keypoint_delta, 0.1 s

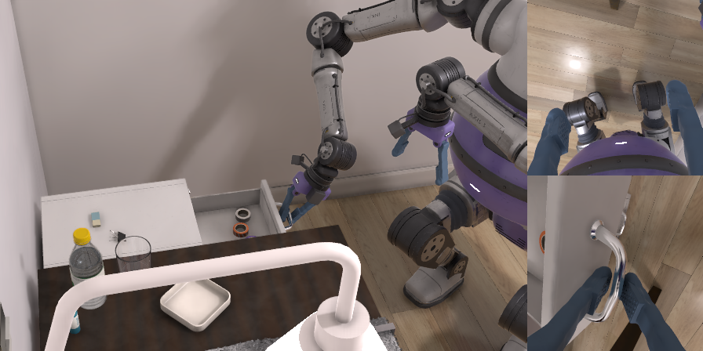R 120 1259 1302, -49 86 -13, 83 51 21, 10. L 367 963 1164, 0 100 0, -67 0 75, 100. Camera 1286, 3 65 76, 100 -5 0

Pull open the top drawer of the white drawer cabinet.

R499500501490494496513507502 L500500500
